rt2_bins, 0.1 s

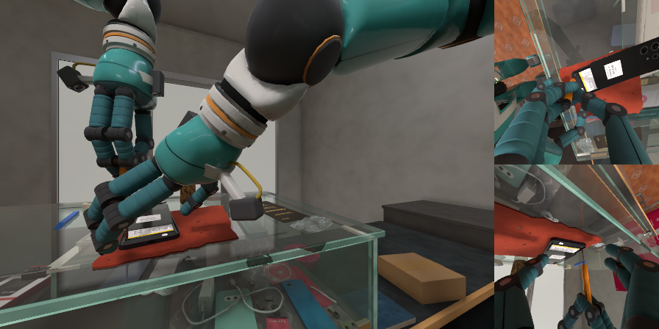R 429 -7 46, 56 46 -69, -63 77 0, 85, tips 0 -51 145, 12 51 147, -12 51 147. L 462 28 110, -1 1 -100, 95 -30 -1, 0, tips 0 3 143, 12 -6 145, -12 -5 145. Base. Head -22 0. Camera 191 -34 113, 92 -38 0, -38 -92 0

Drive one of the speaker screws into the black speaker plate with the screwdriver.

0 128 128 128 128 128 128 83 128 128 128 128 128 128 128 128 128 128 128 128 128 128 169 255 128 128 128 128 128 128 128 128 128 128 128 128 128 128
